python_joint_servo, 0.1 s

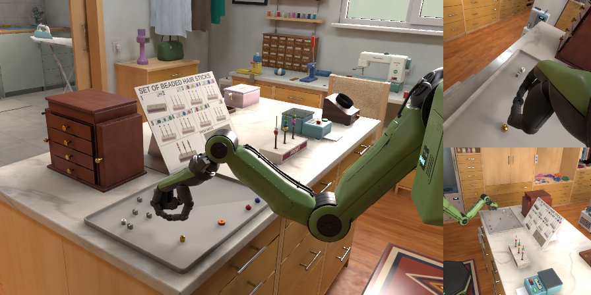R joints 29 -5 96 -88 19, 620 -92 48, 2 27 -96, 98 -21 -4, 5, tips 18 32 106, 18 60 108, 7 43 68, -10 41 60. Torso joints 711. Base. Camera 334 673 551, 20 -91 -36, -97 -23 4
arm.servo_j([0.513, -0.093, 1.667, -1.532, 0.330])
arm.gripper.move(0.005)
arm.move_thumb(0.018, 0.032, 0.106)
arm.move_index(0.018, 0.060, 0.108)
arm.move_middle(0.007, 0.043, 0.068)
arm.move_ring(-0.010, 0.041, 0.060)
torso.move(0.711)
base.move(0.000, 0.000, 0.000)

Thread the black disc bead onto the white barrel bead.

arm.servo_j([0.550, 0.008, 1.701, -1.648, 0.461])
arm.gripper.move(0.002)
arm.move_thumb(0.018, 0.033, 0.105)
arm.move_index(0.018, 0.057, 0.106)
arm.move_middle(0.007, 0.043, 0.067)
